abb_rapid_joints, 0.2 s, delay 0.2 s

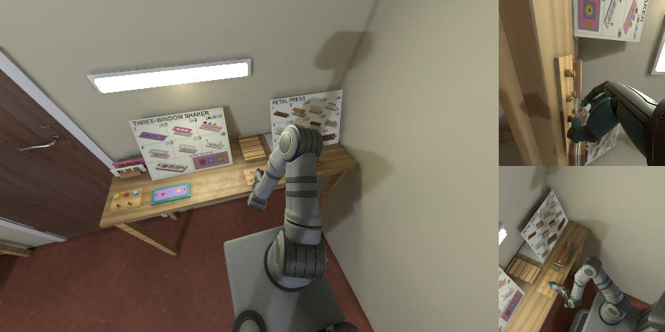R joints 21 50 24 138 26 -82 -61, 450 -62 846, 35 -66 -66, 93 19 31, 15, tips 14 19 91, 15 57 92, 5 37 55. Torso joints 577. Base. Camera 12 139 1542, 59 -16 -79, -26 -96 0
MoveAbsJ [20.6,49.6,23.9,138.0,26.0,-81.8,-61.2], vmax, fine, tool0;
g_MoveTo 15.2;
Set_thumb [14.0,19.1,90.8];
Set_index [14.5,57.4,92.1];
Set_middle [5.4,36.6,55.0];
Set_torso [577.2];
Set_base [0.0,0.0,0.0];

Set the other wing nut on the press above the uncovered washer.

MoveAbsJ [28.3,47.4,29.5,138.2,26.0,-76.3,-46.8], vmax, fine, tool0;
g_MoveTo 0.4;
Set_thumb [13.9,22.1,89.8];
Set_index [15.3,52.4,90.5];
Set_middle [5.4,36.6,54.9];
